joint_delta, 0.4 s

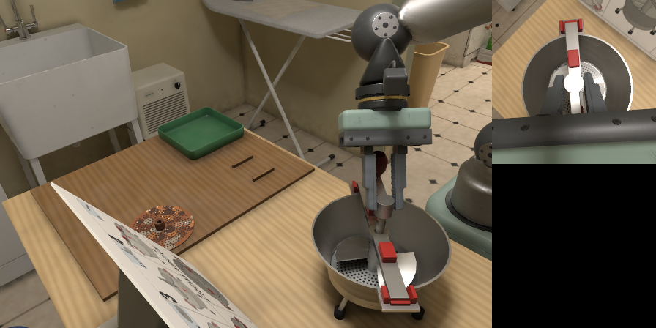R joints -80 19 -110 115 55 73 85, 471 -8 1031, 39 42 -82, 73 -68 0, 23. Torso joints 373. Camera 861 205 1390, -50 -65 -57, -77 64 -7

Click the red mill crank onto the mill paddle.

R509496516517505480487477
